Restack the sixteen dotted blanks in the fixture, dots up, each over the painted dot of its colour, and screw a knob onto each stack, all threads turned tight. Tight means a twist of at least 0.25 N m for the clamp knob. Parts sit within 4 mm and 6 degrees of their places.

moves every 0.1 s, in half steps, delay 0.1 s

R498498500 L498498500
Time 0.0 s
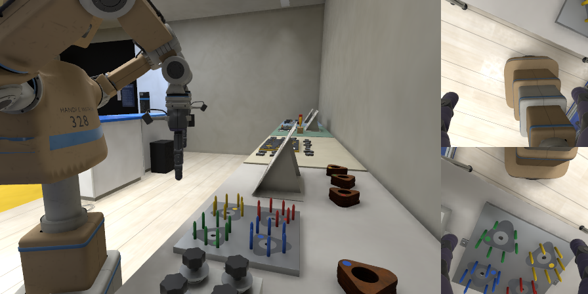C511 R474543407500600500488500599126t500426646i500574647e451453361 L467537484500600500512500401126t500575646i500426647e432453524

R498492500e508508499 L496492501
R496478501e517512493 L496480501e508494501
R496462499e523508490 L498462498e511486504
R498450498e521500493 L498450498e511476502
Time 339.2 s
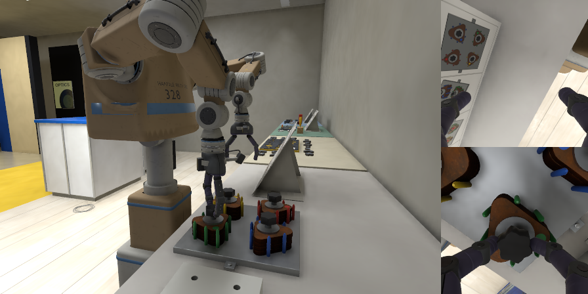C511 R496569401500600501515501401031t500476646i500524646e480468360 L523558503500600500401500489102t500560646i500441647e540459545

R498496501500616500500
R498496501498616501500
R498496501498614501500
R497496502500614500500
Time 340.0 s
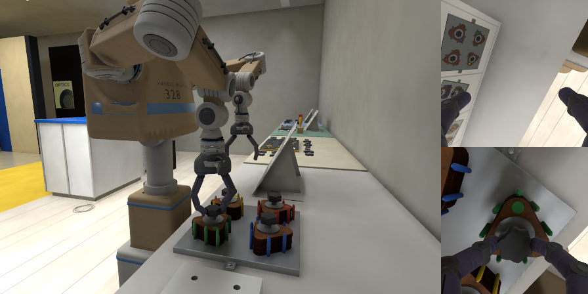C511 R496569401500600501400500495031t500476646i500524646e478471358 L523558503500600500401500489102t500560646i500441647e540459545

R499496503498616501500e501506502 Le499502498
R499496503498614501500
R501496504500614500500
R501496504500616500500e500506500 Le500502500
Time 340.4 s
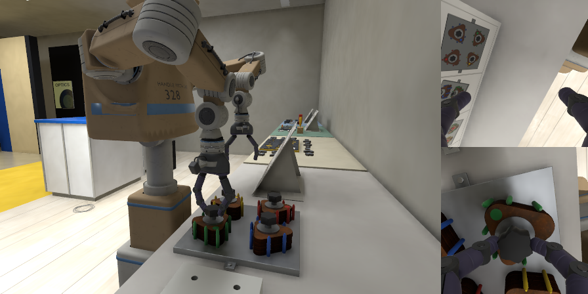C511 R495569401500600500430500571031t500476646i500524646e478474358 L523558503500600500401500489102t500560646i500441647e540459545

R501496504500614500500
R501496504500614500500
R501496504500616500500
R502496503500618500500e499506498
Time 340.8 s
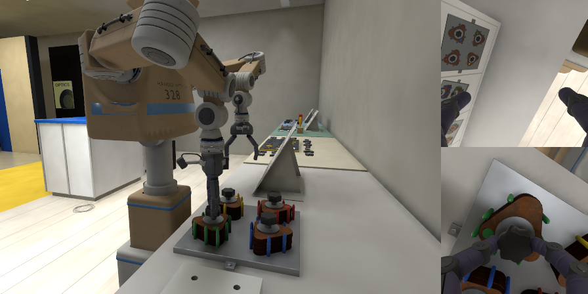C511 R495569401500600500504500600031t500476646i500524646e478475358 L523558503500600500401500489102t500560646i500441647e540459545

R501496502499618498500
R501496502499614498500e501502502
R501496502500614500500e505488504
R501496502500616500500
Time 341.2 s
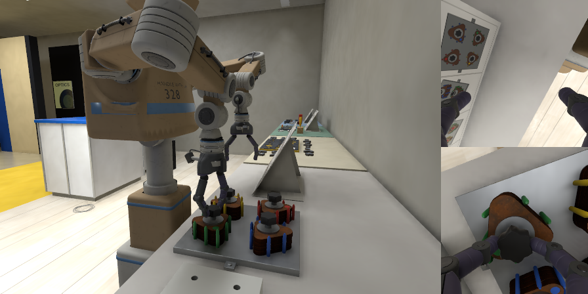C511 R495569401500600500578501563031t500476646i500524646e478475358 L523558503500600500401500489102t500560646i500441647e540459545

R501496502500608500500t500512496i500483494e500496500 Le499502503
R501496502499598498500t500501500i500500501
R500496500499552498500t500498500i500502500
R500496500500482500500t500497500i500504500
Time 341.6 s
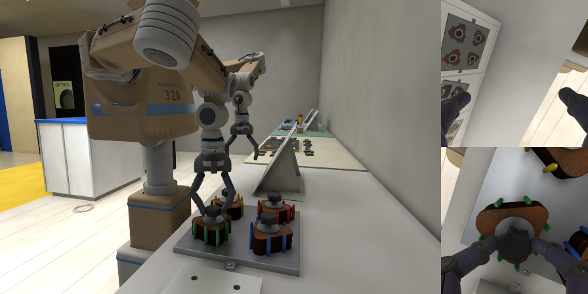C511 R495569401500600499600500504035t500474646i500525647e478475358 L523558503500600500401500489102t500560646i500441647e540459545

R500498500500428500500t500493500i500507500
R498498501500400500500t500493500
R498498501500390500500t500494499e502488503 Le501502502
R497498502500388500500t500498500
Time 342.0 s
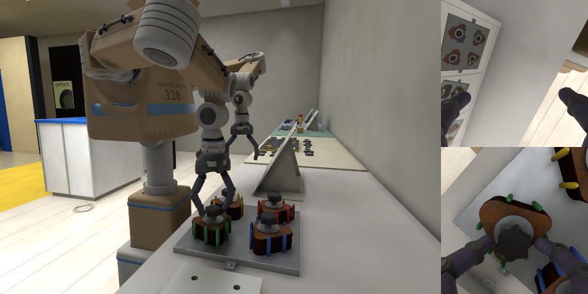C511 R496569401500600500577500563048t500466646i500532647e478474359 L523558503500600500401500489102t500560646i500441647e540459545

R497496502500388500500
R497498502500388500500t500501500
R498498501500388500500t500501500e502490499
R498498501500390500500
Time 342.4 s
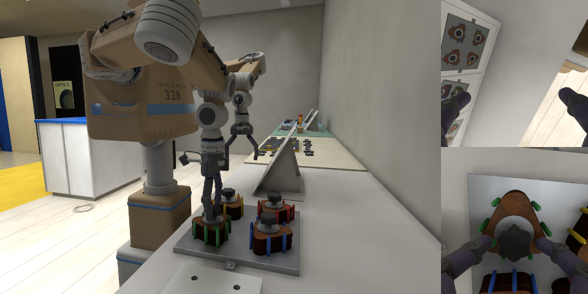C511 R496569401500600500506500600049t500467646i500532647e479473359 L523558503500600500401500489102t500560646i500441647e540459545

R498496501500390500500
R498498501500388500500e503492505
R498496501502386499500
R497496502500388500500
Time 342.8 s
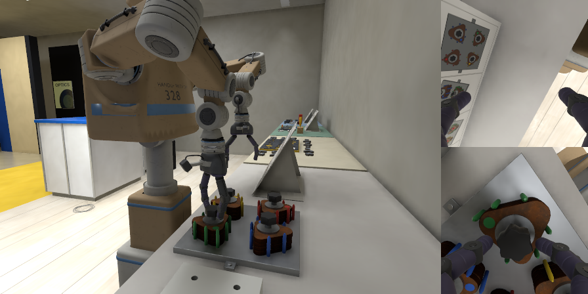C511 R496569401500600500432500573048t500467646i500532647e479471359 L523558503500600500401500489102t500560646i500441647e540459545

R497496502500388500500e504486502
R498498501499390498500
R500498500499388498500
R498498501500388500500
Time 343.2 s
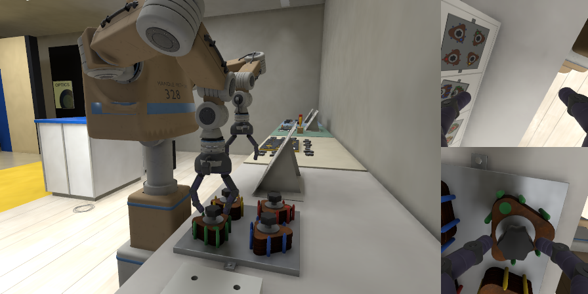C511 R496569401500600500400500501048t500467646i500532647e480469360 L523558503500600500401500489102t500560646i500441647e540459545

R498496501500388500500e502492503
R496498501500386500500
R497498502500386500500e505490508
R498496501500388500500
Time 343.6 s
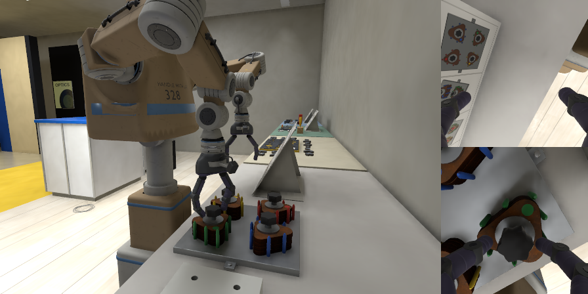C511 R496569401500600500431500428048t500467646i500532647e480467361 L523558503500600500401500489102t500560646i500441647e540459545

R498496501500388500500e499508498
R498498501502388499500
R498498501502388499500t500512500i500488500
R498498501500388500500
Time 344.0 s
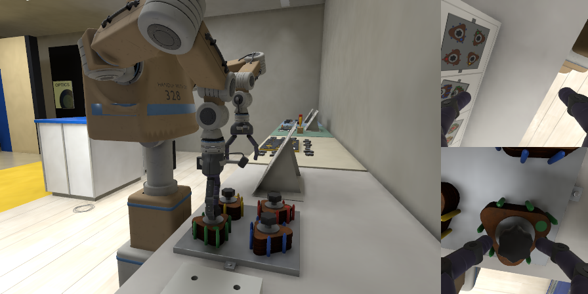C511 R496569401500600501506501400045t500469646i500531647e480468361 L523558503500600500401500489102t500560646i500441647e540459545

R498498501500414500500t500512500i500488500e507490510
R498498501500456500500t500503499i500493498
Rt500512495i500481493
Rt500520491i500469486
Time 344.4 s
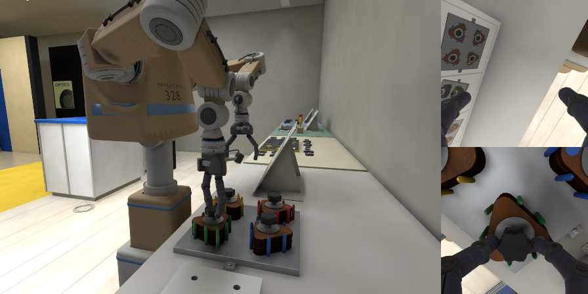C511 R496569401499600500544500410034t500475646i500525647e481466362 L523558504500600500401500489102t500560646i500441647e540459545

Ri500471487
Rt500522491i500469486
hold
R496496501t500515494i500477491
Rt500509498i500487496
Rt500510497i500485495
Rt500512496i500481493
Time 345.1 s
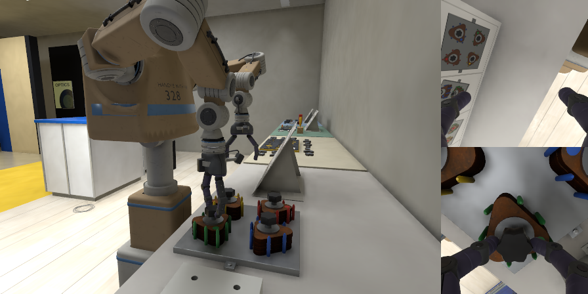C511 R496569401499600500544500410033t500475646i500525646e480466362 L523558503500600500401500489102t500560646i500441647e540459545

Rt500515495i500478492
R497496499500506500500t500519493i500473489
R497496499500546500500t500521492i500470487
R496496501500588500500i500469486
R496496501500610500500t500522492
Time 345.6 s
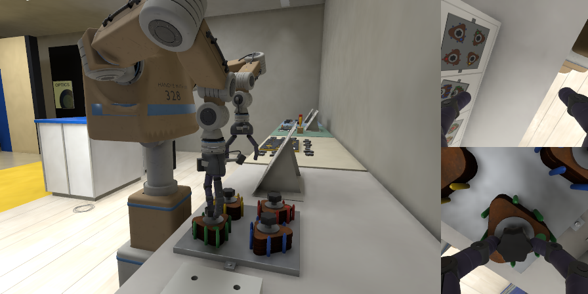C511 R496569401500600500513500401032t500475645i500524646e480467361 L523558504500600500401500489102t500560646i500441647e540459545

R496496501500612500500
R496496501500614500500
R497496502498612501500e502502499
R497496502498612501500
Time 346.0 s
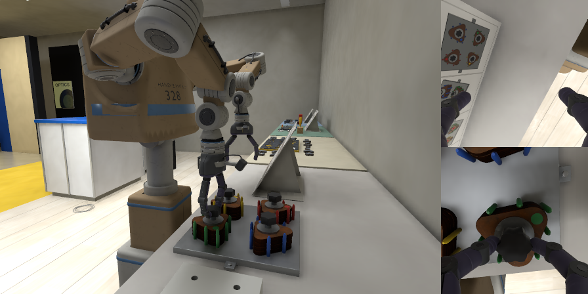C511 R496569401500600501437500423032t500475645i500524646e479469359 L523558503500600500401500489102t500560646i500441647e540459545

R497496502500614500500
R497496502500614500500
R498496501500616500500
R499496503500614500500e501504502 Le498500501
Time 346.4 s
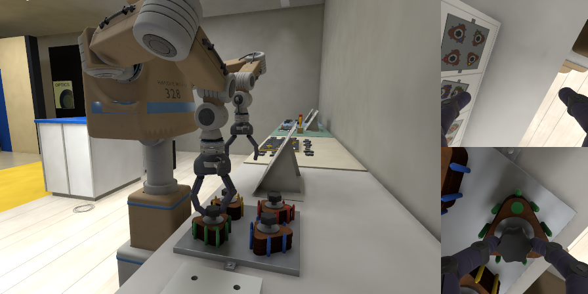C511 R495569401500600501400500495032t500475645i500524646e478472358 L523558503500600500401500489102t500560646i500441647e540459545

R499496503500614500500
R499496503498616501500
R499496503500614500500
R499496503500614500500
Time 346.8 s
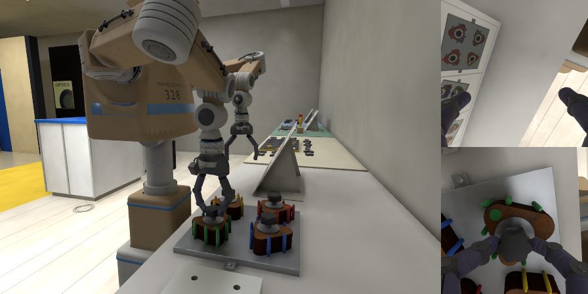C511 R495570401500600500429500570032t500476645i500524646e478473358 L523558503500600500401500489102t500560646i500441647e540458545

R501496502500610500500e502502499
R501496502500592500500
R501496502500572500500
R500496500500560500500
